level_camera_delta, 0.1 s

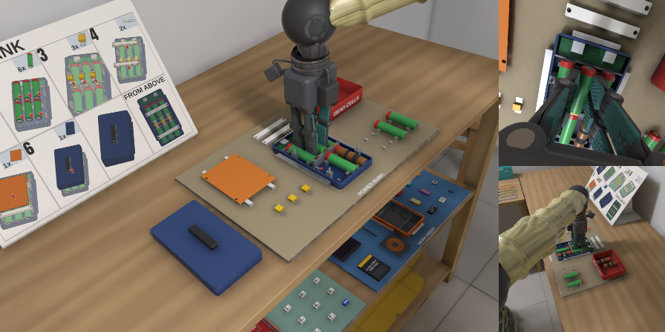R 67 514 683, 0 100 0, 73 0 68, 17. Camera 556, -6 64 77, 100 9 0

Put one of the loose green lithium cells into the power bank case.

R500505500500500500493
